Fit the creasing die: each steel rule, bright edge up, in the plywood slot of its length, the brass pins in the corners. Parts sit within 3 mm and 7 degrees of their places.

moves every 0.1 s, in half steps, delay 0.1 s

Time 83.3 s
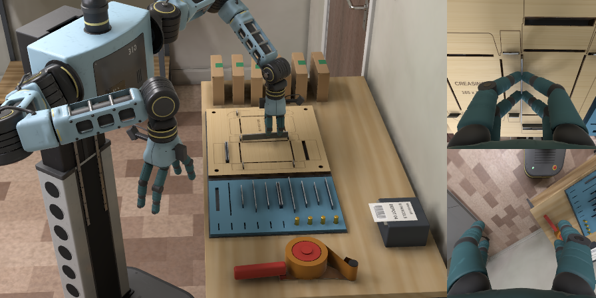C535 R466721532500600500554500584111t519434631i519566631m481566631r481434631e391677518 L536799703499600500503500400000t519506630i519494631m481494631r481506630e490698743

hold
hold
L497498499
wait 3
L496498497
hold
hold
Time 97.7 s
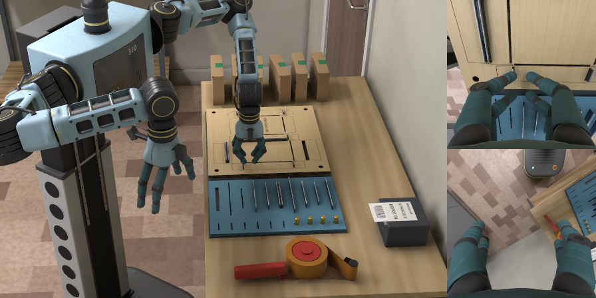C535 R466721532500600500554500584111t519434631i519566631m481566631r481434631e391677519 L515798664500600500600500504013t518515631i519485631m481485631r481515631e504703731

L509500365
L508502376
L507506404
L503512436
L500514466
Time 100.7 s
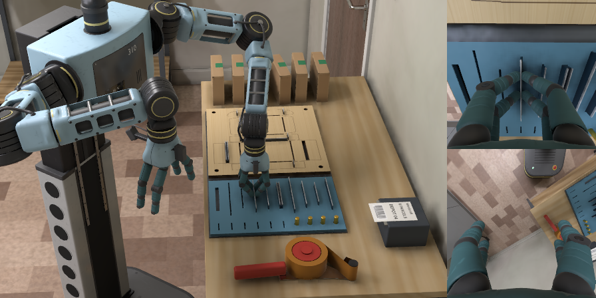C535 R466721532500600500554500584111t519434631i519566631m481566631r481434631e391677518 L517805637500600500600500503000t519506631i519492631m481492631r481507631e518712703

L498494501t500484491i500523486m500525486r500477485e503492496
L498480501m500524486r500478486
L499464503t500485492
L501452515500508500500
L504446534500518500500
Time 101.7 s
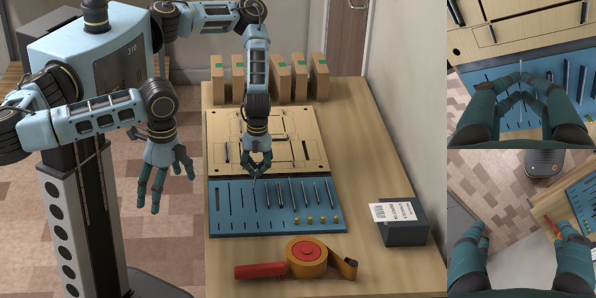C535 R466721532500600500554500584111t519434631i519566631m481566631r481434631e391677518 L520795649500600500598500479000t519505630i519493630m481493630r481505630e514705715

L514498583500548500500
L514498583500550500500
L514498583500550500500
L514500583500550500500
L514500583500550500500
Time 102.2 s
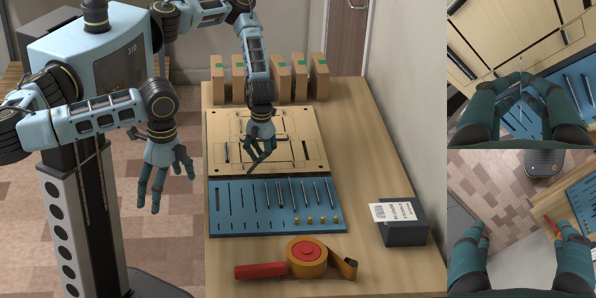C535 R466721532500600500554500584111t519434631i519566631m481566631r481434631e391677518 L523795665500600500585500447000t519505630i519493630m481493630r481505630e506702729

L515500585502548499500
L517498584502548499500
L516498582502548499500
L516498582500550500500
L514500583500550500500
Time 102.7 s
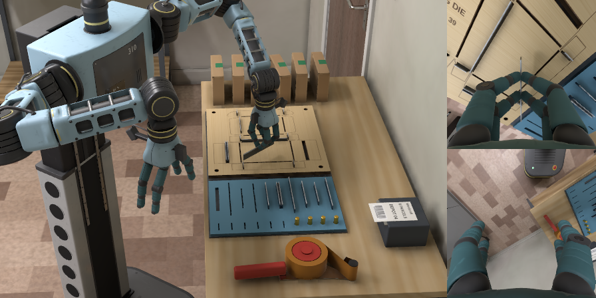C535 R466721532500600500554500584111t519434631i519566631m481566631r481434631e391677518 L527795682500600500563500422000t519505630i519493630m481493630r481505630e496699738

L514500583500550500500
L514498583501550497500e453494527
L516498582501550497500e454498524
L514500583500550500500
L513502581500548500500
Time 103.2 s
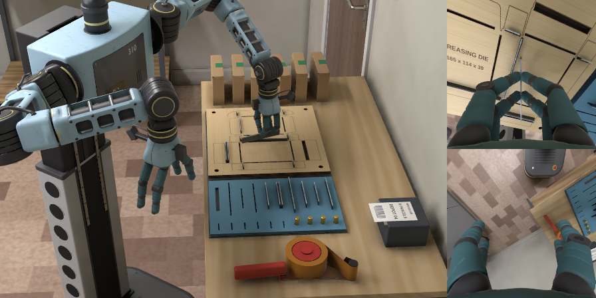C535 R466721532500600500554500584111t519434631i519566631m481566631r481434631e391677518 L530795697500600500536500407000t519505630i519493630m481493630r481505630e487697745

L513506577500546500500
L511512569500542500500
L507518548502528499500
L503522528502516499500
L501520511
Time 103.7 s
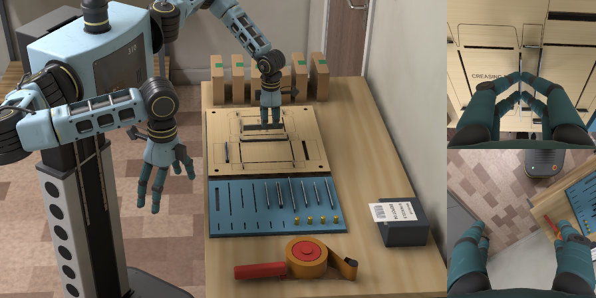C535 R466720532500600500554500584111t519434631i519566631m481566631r481434631e391677518 L533797712500600500505500400000t519505630i519493630m481493630r481505630e482696747

L499516503
L499510498t500486493i500523486m500523487
hold
hold
hold
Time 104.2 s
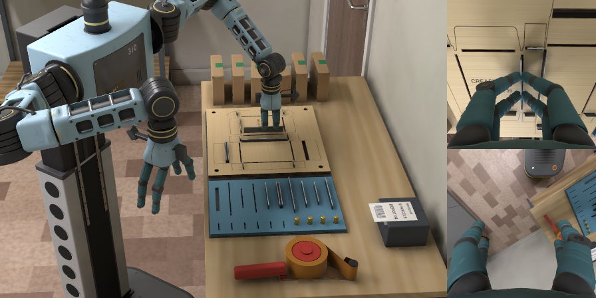C535 R466721532500600500554500584111t519434631i519566631m481566631r481434631e391677518 L533800713500600500503500400000t519505630i519493630m481493630r481505630e484697747

hold
hold
L497498499
hold
L497498499
L497498499
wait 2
L499502498
L498504496
L499508498
L499510498
L497512499
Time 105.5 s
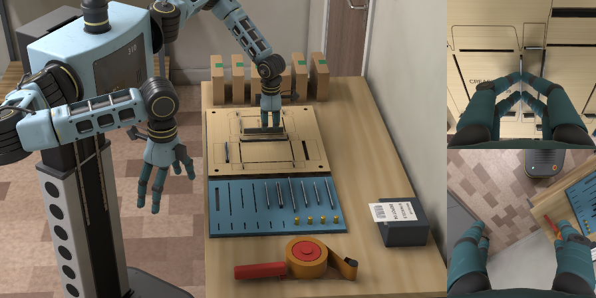C535 R466721532500600500554500584111t519434631i519566631m481566631r481434631e391677518 L533801713500600500503500400000t519505630i519493630m481493630r481505630e484697746

L497512499
L498512501
L498512501
hold
hold
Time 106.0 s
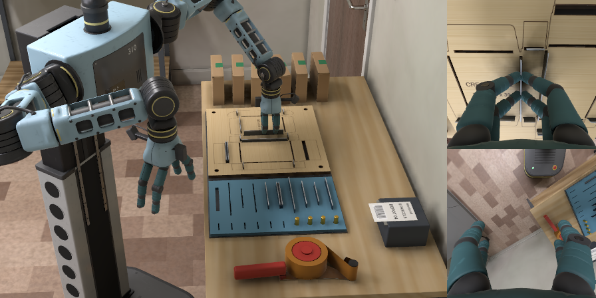C535 R466721532500600500554500584111t519434631i519566631m481566631r481434631e391677518 L533804712500600500503500400000t519505630i519493630m481493630r481505630e486697745

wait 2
L497500499t500489495i501518490m501518491r501483491
L497502499t500496498i500506497m500506497r500494497
Lt500501500i500499500m500499500r500501500
L497498499t500503500i500497500m500497500r500503500
L497482499t500505500i500495500m500495500r500505500
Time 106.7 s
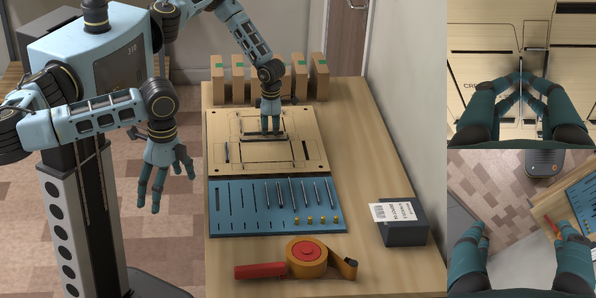C535 R466721532500600500554500584111t519434631i519566631m481566631r481434631e391677518 L533805712500600500503500400000t519506630i519492630m481492631r481506631e487698745

L497468495500498500500t500508500i500493500m500493500r500508500
L496460475500486500500i500495500m500495500
L495462451500472500500
L494472431500460500500r500502500
L492482421500454500500
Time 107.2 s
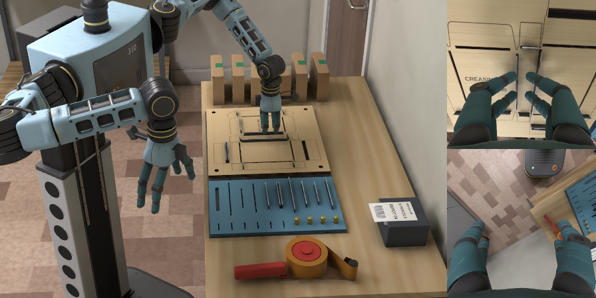C535 R466720532500600500554500584111t519434631i519566631m481566631r481434631e391677518 L533800709500600500510500400013t519515631i519485631m481485631r481514631e485697746

L492490416500452500500
L491496414500452500500
L490498415498450501500
L490498415498450501500
L490498415499450498500
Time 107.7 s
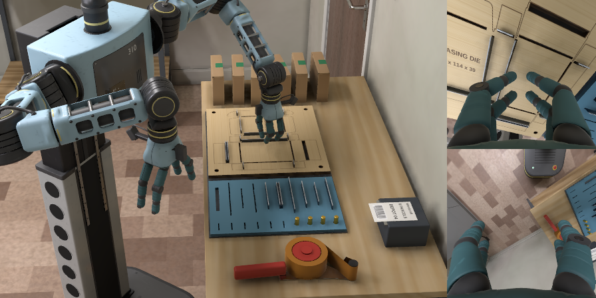C535 R466721532500600500554500584111t519434631i519566631m481566631r481434631e391677518 L531797693500600501541501409014t519515631i519485631m481485631r481515631e492698742

L490498415499450498500
L490500415500450500500
L490500415500450500500
L491498414500450500500e553508445
L491498414500450500500
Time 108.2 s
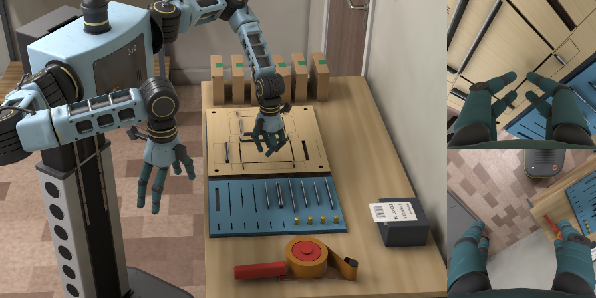C535 R466721532500600500554500584111t519434631i519566631m481566631r481434631e391677518 L530798676500600501570500428014t519515631i519485631m481485631r481515631e502701733

L491498414499450498500
L490498415500450500500
L491498414497452499500
L490498415498452501500
L490498415498450501500
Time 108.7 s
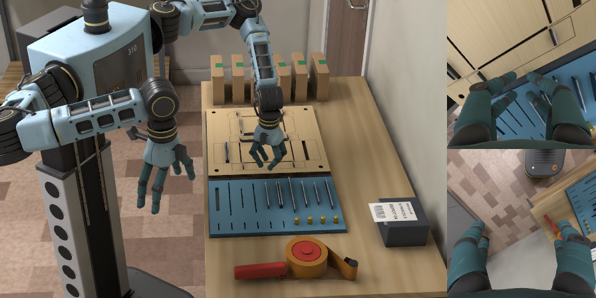C535 R466721532500600500554500584111t519434631i519566631m481566631r481434631e391677518 L528797658500600501590500457014t519515631i519485631m481485631r481515631e511703721

L490500415500450500500
L490500415499450498500
L492502419499452498500e526512428
L492506432499460498500
L494512449498470501500
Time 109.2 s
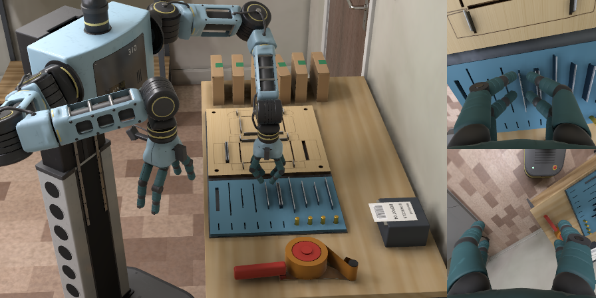C535 R466721532500600500554500584111t519434631i519566631m481566631r481434631e391677518 L527798641500600501599500490014t519515631i519485631m481485631r481515631e518706708

L495516469498482501500
L497516486
L498512496
hold
hold
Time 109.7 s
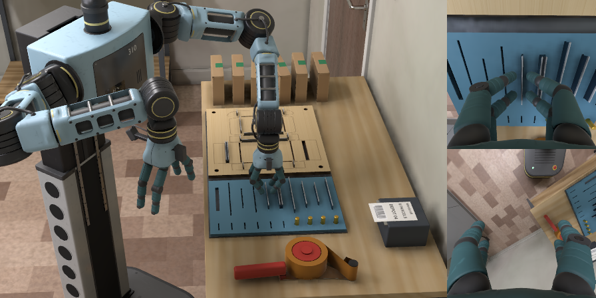C535 R466721532500600500554500584111t519434631i519566631m481566631r481434631e391677518 L526800634499600500600501503014t519515631i519485631m481485631r481515631e519708701

hold
hold
hold
hold
L499498503
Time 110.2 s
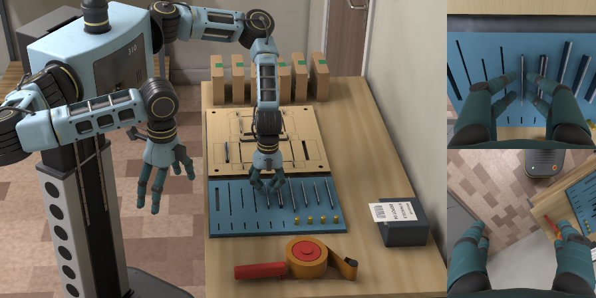C535 R466721532500600500554500584111t519434631i519566631m481566631r481434631e391677518 L526801634500600500600500503014t519515631i519485631m481485631r481515631e519709701

hold
hold
L499500503
hold
hold
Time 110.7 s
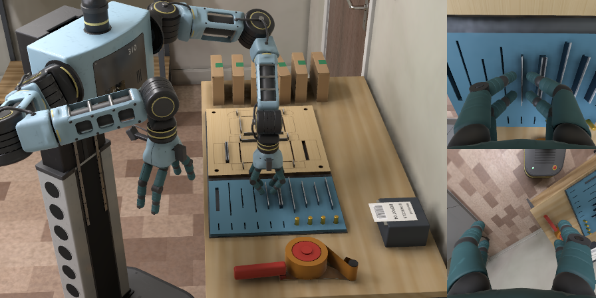C535 R466721532500600500554500584111t519434631i519566631m481566631r481434631e391677518 L526801634500600500600500503014t519515631i519485631m481485631r481515631e519709701

hold
L498506501
L498514501t500496500i500504500m500504500r500496500
L498520501
L501520502t500496500r500496500
L501516502t500496500i500504500m500504500r500496500
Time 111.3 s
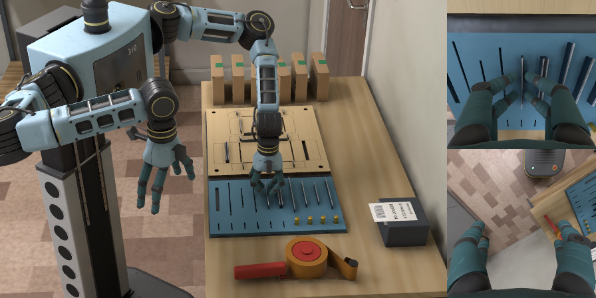C535 R466721532500600500554500584111t519434631i519566631m481566631r481434631e391677518 L526803634499600500600501503008t519512631i519488631m481488631r481512631e519709701

L499510503t500496500i500504500m500504500r500496500
L498506501t500496500i500504500m500504500r500496500
Lt500496500i500504500m500504500r500496500
Lt500498500i500504500m500504500r500496500
Lt500498499i500504498m500504498r500496498
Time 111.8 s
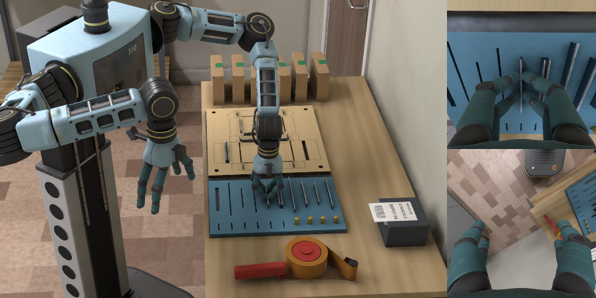C535 R466721532500600500554500584111t519434631i519566631m481566631r481434631e391677518 L526805634500600500600500503000t519507631i519492631m481492631r481508631e519711700

L498498501t500492496i500514493m500513493r500487493
L498494501t500486492i500522487m500522487r500478487
L498480501t500485491i500523486m500523486r500477486
L498464505
L492452520t500486493
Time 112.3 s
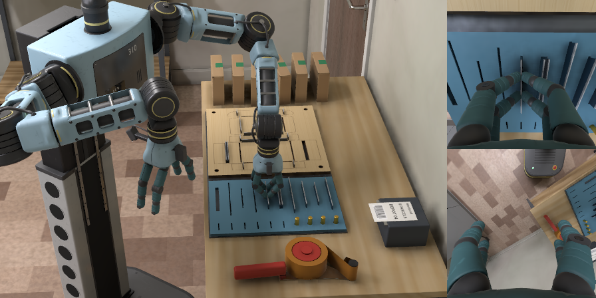C535 R466721532500600500554500584111t519434631i519566631m481566631r481434631e391677518 L526804634500600500600500503000t519506630i519493630m481494630r481506630e519710700

L485446541i500522487
L474456576
L465470606
L456484627
L453492635
